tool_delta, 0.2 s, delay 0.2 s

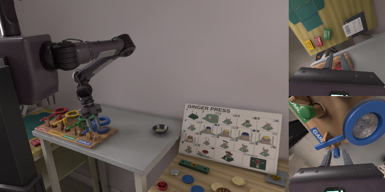R -300 550 1092, 19 95 -25, 79 0 62, 34. L -673 524 1466, 0 100 0, 88 0 47, 24. Base. Camera 636, -2 33 94, 100 7 0

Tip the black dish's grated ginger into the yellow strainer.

R498499496 L500500500500500500500 B500500500
